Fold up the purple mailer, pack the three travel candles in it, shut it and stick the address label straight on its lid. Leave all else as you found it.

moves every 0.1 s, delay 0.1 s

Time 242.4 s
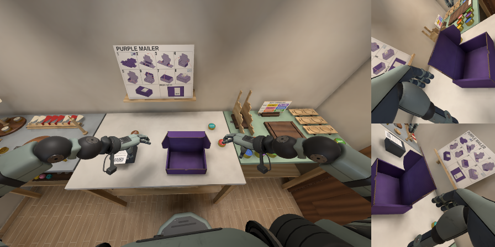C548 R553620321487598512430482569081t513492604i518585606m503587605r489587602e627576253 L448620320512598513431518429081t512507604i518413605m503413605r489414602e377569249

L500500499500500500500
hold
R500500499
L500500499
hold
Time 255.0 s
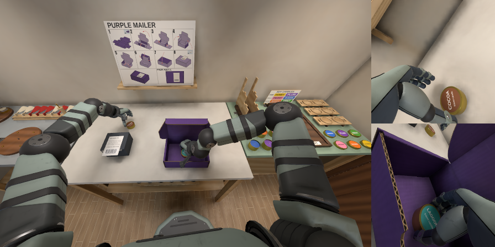C548 R501651331500600500449500586049t513508605i518569605m503570605r490563602e570563313 L409643381500600500491500400071t512502605i518420605m503418605r490418602e408574291

R501482498t500499500i500501500m500501500r500502500 L501516498t500489500i500510500m500511500r500511500
R501461495t500498500i500502500m500502500r500503500 Lt500489500i500511500m500511500r500511500
R503449489500499500500t500494500i500506500m500505500r500507500 Lt500497500m500511500r500511500
R507450482500497500500t500492500i500508500m500509500r500514500 Lt501499500i500501500m500502500r500505500
R521462481500492500500t500490500i500510500m500511500r500515500e536480481 Lt501489499i500503499m500499499
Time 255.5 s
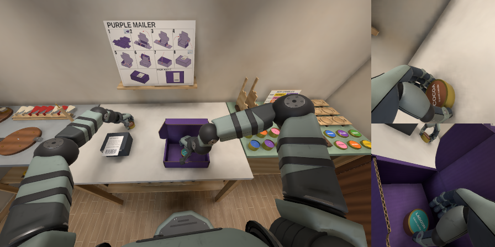C548 R501638329500600500449500586055t513505605i518573605m503573605r490567602e571553310 L409651381500600500490500401048t512493605i518432605m503433606r490435602e410579291

R538477483500486500500m500507500r500511500e560499474 Lt501480498i500507499m500500499
R548489486500482500500t499497500e573515466 Lt501477497i499511499m500504499
R551493488500481500500r500502500e572522458 Lt501480497i499512499m500506499
R551495489500484500500e563523452 Lt501480497i499515499m500508499r500502500
R551494492500488500500e553524449
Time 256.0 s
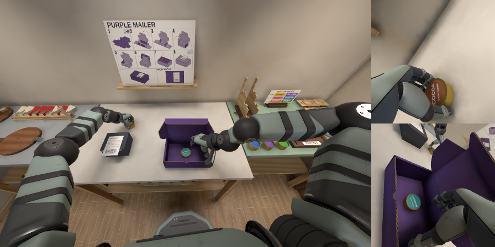C548 R519626322500600500430500571075t513496605i518583605m503583605r490582602e599552295 L409651381500600500490500401046t512489605i518430605m503431605r490436602e409579291

R548494498500498500500 Lm501508499
R544496504500510499500
R539497509500517499500
R534497511500519499500 L500499499
R532497515500519500500 L500488499
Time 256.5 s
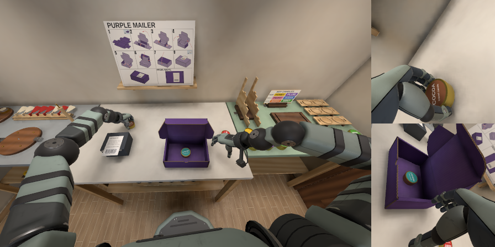C548 R544624323500600500434500575074t512496605i518583605m503583605r490583602e620563272 L409651381500600500490500401046t512490605i518431606m503432605r490438602e410580292

R530497521500519500500 L500473499
R524497533500517500500 L499457498
R517498545500513499500 L500450497
R511499552500509499500 L505449492500501500500
R508499553500508500500 L510454484500502500500e484476486
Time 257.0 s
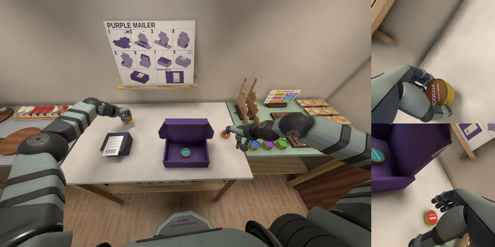C548 R557623340500600500458500591074t512496605i518583605m503583605r490583602e617560277 L409634381500600500490500401046t512490605i518431606m503432605r490438602e405567289

R507501552501508500500 L519468471500503500500e476485480
R508506550501507500500e479498530 L526485459500505500500
R506521537501505500500e483507525 L530495453500506500500
R503538520501503500500e489515518 L531499453500506500500
R501533507 L532499454500506500500
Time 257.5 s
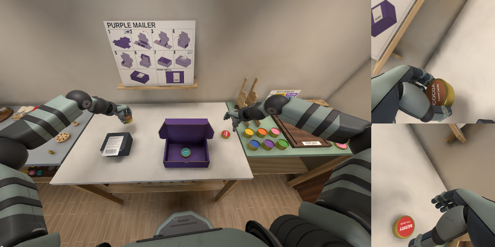C548 R560627363500600500469500595074t512496605i518583605m503583605r490583602e610559288 L419623366500600500483500401046t512490605i518431606m503432605r490438602e394563278

R501515500 L532500453499506500500
L532500453499506500500
L532499453500506499500
L532500454500506499500
L532500455499506500500
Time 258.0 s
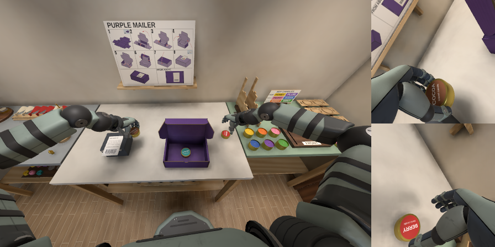C548 R560636365500600500470500595074t512496605i518583605m503583605r490583602e608562290 L436623343500600501474500404046t512490605i518431606m503432605r490438602e386562268

L535501458499507500500e502498502
L540501463500508500500e507498510
L545502471500510500500e514497520
L550503478499511500500e522496529
L553504487499510500500
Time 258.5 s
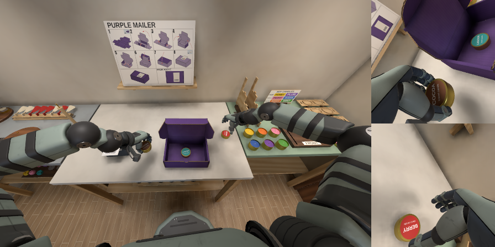C548 R560636365500600500470500595074t512496605i518583605m503583605r490583602e609562290 L456624324500600501461500408046t512490605i518431606m503432605r490438602e388560270

L554505496500508499500
L553505506500505499500
R500499499 L550505513
L534503512e534502523
L514501505
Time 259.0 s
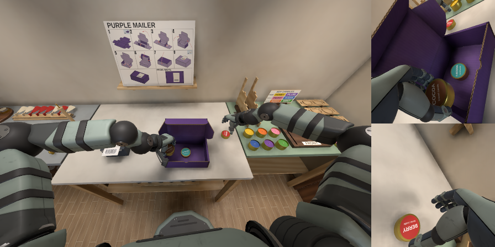C548 R560636365500600500470500595074t512496605i518583605m503583605r490583602e608562290 L485627325500600500450500413046t512490605i518431606m503432605r490438602e411558291

hold
hold
hold
hold
L499499499
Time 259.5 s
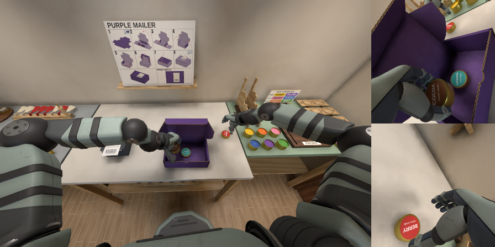C548 R560636365500600500470500595074t512496605i518583605m503583605r490583602e608562290 L486627326500600500450500413046t512490605i518431606m503432605r490438602e411558291

R500499500 L498499498
L497499498
hold
hold
hold
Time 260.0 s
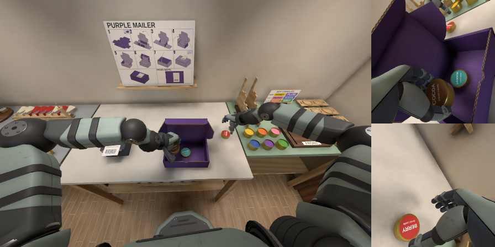C548 R561636365500600500470500595074t512496605i518583605m503583605r490583602e608562290 L486627325500600500450500413046t512490605i518431606m503432605r490438602e411558291

L498516509
L497533517
L497543515
L498541508e500531503
L499532501e499527502
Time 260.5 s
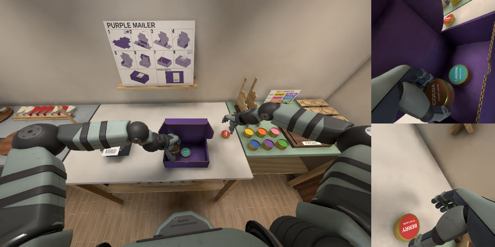C548 R561636365500600500470500595074t512496605i518583605m503583605r490583602e608562290 L485638330500600499450499413046t512490605i518431606m503432605r490438602e411566292

L499522499
L499515499
L499512499
L499506499
hold
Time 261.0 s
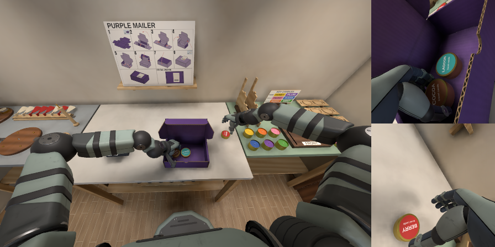C548 R561636365500600500470500595074t512496605i518583605m503583605r490583602e608562290 L485651331500600500450500413046t512490605i518431606m503432605r490438602e411575293

hold
hold
hold
R500519497t500502500i500496500m500497500r500497500 Lt500490499i500507499m500504499
R501538496t500506500i500493500m500493500r500494500 Lt500499500i500501500m500501500
R501541496t500509500i500491500m500490500r500491500 Lt500501500i500499500m500499500r500499500
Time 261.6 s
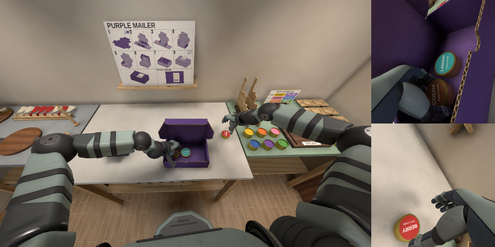C548 R561638365500600501470500595073t512496605i518582605m503582605r490582602e608563290 L485651331500600500450500413046t512490605i518431606m503432605r490438602e411575293

R500528498t500510500i500490500m500489500r500490500 L500496499
R499514498t500510500i500489500m500489500r500489500 L499479498t501500500i500499500m500499500r500498500
Rt500510500i500489500m500489500r500489500 L499460495t500501500i500499500m500498500r500498500
Rt500498500i500499500m500495500 L498451489t500505500i500495500m500495500r500494500
Rt500507500i499498500m500500499r500498500 L494453483t500508500i500493500m500493500r500489500e495470493
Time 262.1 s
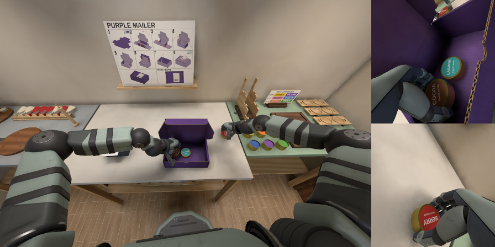C548 R561652364500600500470500595049t513506605i518567606m503567606r490565602e607568292 L485641330500600500450500413051t512493605i518428606m503429605r490436602e410566291

Rt501516499i499495499m500499499 L481463478t500506500r500488500e481479484
Rt501523497i499491499m500497499 L467474477500500500500t500502500i499498500e469487475
Rt501519498i500490499m501495499 L456483481501502499500i499501500e457497464
Rt501520497i500486498m501491499r500497500 L452488486503506498500e450508453
L452490494505510496500
